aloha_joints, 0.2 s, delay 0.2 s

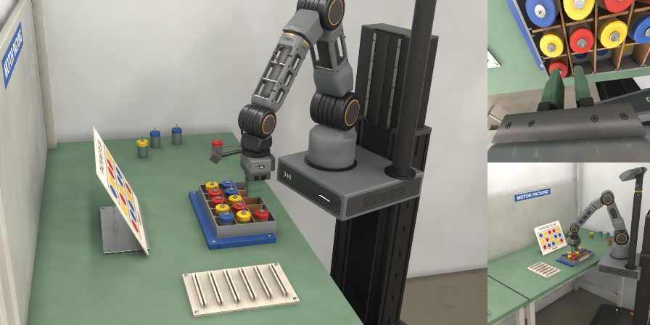R joints -16 16 126 0 38 34, 403 99 113, 0 0 -100, -31 -95 0, 18. Torso joints 487. Base. Camera 1177 1202 770, -51 -76 -40, -84 54 3
[-0.280, 0.275, 2.197, -0.001, 0.667, 0.594, 0.19, 0.487, 0.000, 0.000, 0.000]

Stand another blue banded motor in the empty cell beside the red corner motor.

[-0.005, 0.219, 2.250, 0.001, 0.673, 0.296, 0.19, 0.487, 0.000, 0.000, 0.000]
